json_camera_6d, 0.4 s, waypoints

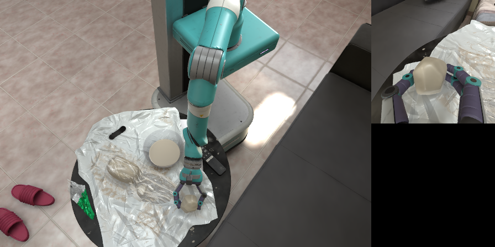R 8 266 911, -10 99 7, -99 -11 5, 47, tips 0 -36 122, 10 28 123, -10 24 123. Camera 966, 1 -51 -86
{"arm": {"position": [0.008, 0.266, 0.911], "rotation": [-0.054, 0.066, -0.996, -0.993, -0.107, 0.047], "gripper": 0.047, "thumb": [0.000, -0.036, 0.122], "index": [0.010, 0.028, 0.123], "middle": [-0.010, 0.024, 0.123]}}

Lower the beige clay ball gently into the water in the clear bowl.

{"arm": {"position": [-0.010, 0.196, 0.879], "rotation": [-0.072, 0.102, -0.992, -0.990, -0.131, 0.058], "gripper": 0.032, "thumb": [0.000, -0.030, 0.122], "index": [0.010, 0.023, 0.122], "middle": [-0.010, 0.019, 0.122]}}
